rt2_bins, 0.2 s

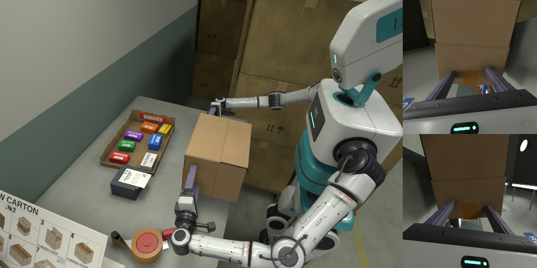R 529 -124 177, 4 100 -1, 20 1 98, 95. L 518 189 177, 10 -100 -2, -20 0 -98, 95. Base. Camera 420 826 911, 12 -77 -62, -97 -23 10

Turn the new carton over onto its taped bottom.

0 126 127 131 119 178 113 65 127 129 131 133 177 140 66 128 128 128
